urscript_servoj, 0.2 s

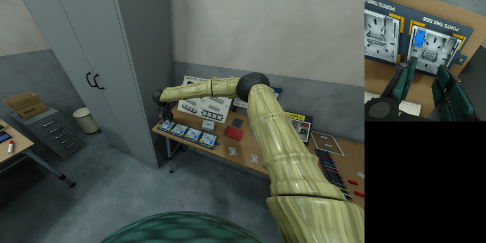R joints 103 11 66 83 88 74 -79, 849 88 862, 26 -15 -95, 47 88 -1, 39. Torso joints 578. Base. Camera 136 -1 1435, 76 -2 -65, -2 -100 0
servoj([1.7990, 0.1867, 1.1575, 1.4510, 1.5332, 1.2936, -1.3826])
rq_move(166)
set_torso([0.578])
set_base([0.000, 0.000, 0.0000])

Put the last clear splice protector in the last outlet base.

servoj([1.7898, 0.1825, 1.1515, 1.4494, 1.5230, 1.2808, -1.3758])
rq_move(181)
set_base([0.000, 0.000, 0.0005])
